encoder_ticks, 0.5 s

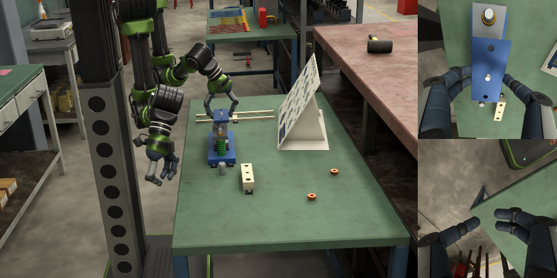R joints 70 -6 128 -27 -91 -143, 159 -575 152, 0 0 -100, 42 91 0, 22, tips 0 -20 130, 12 19 130, -12 19 130. L joints -59 -1 123 -33 -97 -133, 327 -73 152, -1 0 -100, 100 0 -1, 50, tips 0 34 144, 12 -33 146, -12 -33 146. Torso joints 714. Base. Camera 347 -1766 822, -4 91 -41, 100 1 -6
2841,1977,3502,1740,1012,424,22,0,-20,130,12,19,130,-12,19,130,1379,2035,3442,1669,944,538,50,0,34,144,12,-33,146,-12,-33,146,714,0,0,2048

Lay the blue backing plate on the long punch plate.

2840,1978,3502,1740,1013,424,22,0,-20,129,12,19,129,-12,20,130,1368,2030,3441,1664,937,554,35,0,8,137,12,-11,141,-12,-11,141,714,0,0,2048
